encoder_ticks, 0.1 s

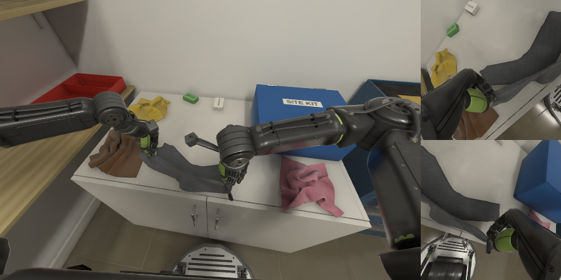R joints 90 23 -96 125 71 -93 120, 333 -27 114, -33 11 -94, 90 -28 -35, 0, tips 14 52 120, 17 57 126, 3 57 125, -12 52 122, -28 53 109. L joints 97 60 -104 117 77 -69 41, 422 237 118, -32 11 -94, -90 28 34, 0, tips 16 -47 121, 16 -60 126, 4 -54 124, -12 -52 121, -27 -54 109. Torso joints 387. Base. Head 3 49. Camera 100 6 573, 66 3 -75, 5 -100 0
3067,2308,953,3471,2858,989,3412,0,14,52,120,17,57,126,3,57,125,-12,52,122,-28,53,109,3148,2734,870,3374,2929,1265,2517,0,16,-47,121,16,-60,126,4,-54,124,-12,-52,121,-27,-54,109,387,0,0,2048,2080,2602

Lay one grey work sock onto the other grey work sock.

3045,2324,932,3431,2820,1019,3367,0,19,72,108,19,38,117,5,48,121,-13,52,122,-28,54,109,3118,2698,867,3320,2913,1293,2509,0,20,-72,107,19,-38,117,4,-48,121,-12,-52,122,-27,-54,109,387,0,0,2048,2079,2602
